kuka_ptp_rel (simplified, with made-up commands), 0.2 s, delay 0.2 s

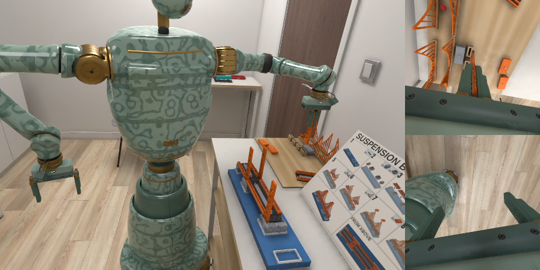R joints -6 101 -58 138 41 -47 85, 152 -398 790, 0 0 -100, 0 -100 0, 110. L joints 111 117 -104 104 119 -110 4, 228 621 956, -1 0 -100, -32 -95 0, 6. Torso joints 325. Base. Camera 965 -249 1376, -81 38 -44, 40 92 5

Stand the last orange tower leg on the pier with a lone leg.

R: PTP_REL {A1 -0.04, A2 -0.11, A3 0.02, A4 -0.12, A5 0.03, A6 0.00, A7 -0.09}
L: PTP_REL {A1 0.65, A2 -5.05, A3 -1.30, A4 3.98, A5 0.32, A6 0.17, A7 9.46}
L: GRIP(6.3)
